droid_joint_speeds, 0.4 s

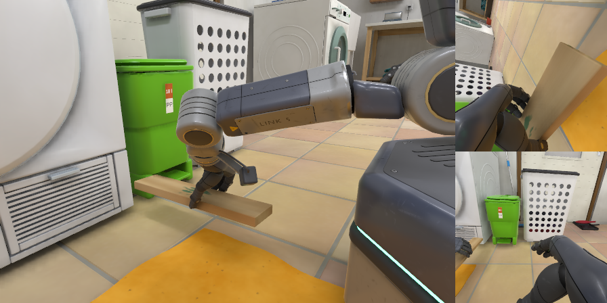R joints -1 -13 6 113 61 -71 -28, 365 -44 329, -5 66 -75, 87 40 30, 96, tips 15 -12 123, 21 106 124, 4 106 125, -13 107 122, -28 104 102. L joints 60 -2 4 80 45 -71 -133, 335 435 121, 33 37 -87, -69 72 5, 63, tips 17 -9 124, 21 -87 125, 4 -87 126, -12 -77 121, -27 -81 109. Torso joints 36. Camera -213 478 386, 94 -16 -29, -17 -99 -2

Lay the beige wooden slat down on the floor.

[0.00, 0.00, 0.00, 0.00, 0.00, 0.00, 0.00, 0.00, 0.000, 0.000, 0.000, 0.000, 0.000, 0.000, 0.000, 0.000, 0.000, 0.000, 0.000, 0.000, 0.000, 0.000, 0.000, -0.32, -0.06, -0.34, -0.35, 0.21, 0.67, 0.13, 0.49, 0.000, 0.000, 0.000, 0.000, 0.000, 0.000, 0.000, 0.000, 0.000, 0.000, 0.014, 0.000, 0.000, 0.000, 0.000, 0.000]
